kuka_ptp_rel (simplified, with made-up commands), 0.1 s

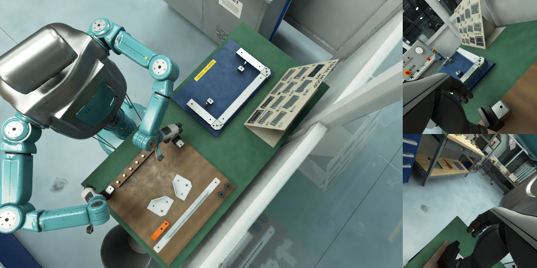R joints 86 61 -86 103 110 -110 -131, 359 -336 106, 0 1 -100, -100 7 0, 58, tips 15 10 125, 21 83 125, 4 84 126. L joints 105 4 -110 87 84 -106 157, 482 75 107, 0 1 -100, -24 -97 -1, 58, tips 15 -10 124, 21 -83 125, 4 -83 126. Torso joints 284. Base. Camera 726 -59 1201, -12 19 -97, 83 55 0

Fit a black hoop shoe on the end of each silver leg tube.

R: PTP_REL {A1 -0.05, A2 0.51, A3 0.03, A4 0.38, A5 -0.05, A6 0.11, A7 -0.22}
R: GRIP(58.7)
L: PTP_REL {A1 0.09, A2 -0.28, A3 0.10, A4 0.13, A5 0.15, A6 -0.26, A7 0.38}
SET_base({forward 1.0, left 1.0, turn_left 0.01})
